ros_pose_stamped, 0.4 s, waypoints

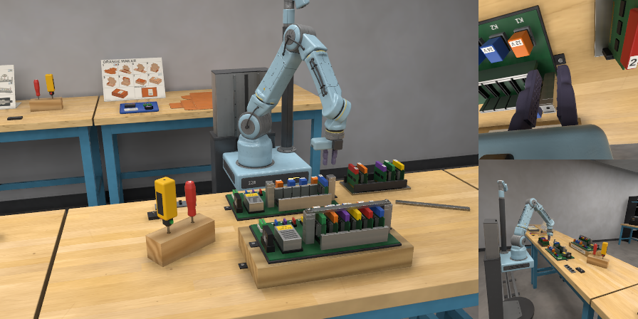R 444 178 118, -7 0 -100, 3 100 0, 20. Base. Camera 1901 -507 686, -92 22 -33, 24 97 -2
pose: {position: {x: 0.4445, y: 0.1777, z: 0.1181}, orientation: {x: -0.014, y: -0.999, z: 0.002, w: 0.034}}
gripper: {position: 0.0199}
base: {forward: 0.0000, left: 0.0000, turn_left: 0.000}

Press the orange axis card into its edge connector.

pose: {position: {x: 0.4265, y: 0.2532, z: 0.1238}, orientation: {x: -0.018, y: -0.997, z: 0.001, w: 0.075}}
